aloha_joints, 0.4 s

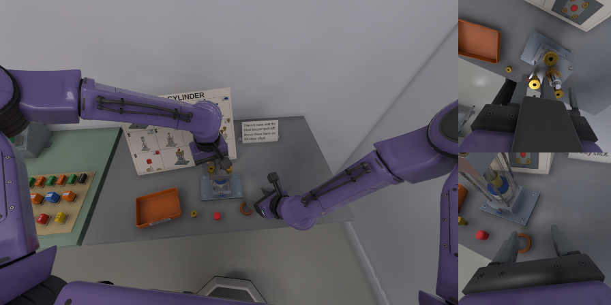R joints 119 15 24 128 -17 43 124, 434 -58 55, 52 45 -73, 66 -76 0, 65. L joints 126 27 50 109 -43 -73 113, 456 99 177, 0 0 -100, 48 -88 0, 30. Torso joints 825. Base. Head 6 51. Camera 125 8 685, 62 6 -78, 10 -99 0
[2.195, 0.471, 0.872, 1.899, -0.758, -1.275, 1.967, 0.31, 2.078, 0.258, 0.418, 2.238, -0.288, 0.757, 2.171, 0.70, 0.825, 0.000, 0.000, 0.000, 0.102, 0.898]

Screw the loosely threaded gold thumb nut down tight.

[2.380, 0.291, 0.655, 1.899, -0.557, -1.055, 2.756, 0.31, 2.077, 0.259, 0.418, 2.238, -0.291, 0.758, 2.171, 0.70, 0.825, 0.000, 0.000, 0.000, 0.102, 0.898]
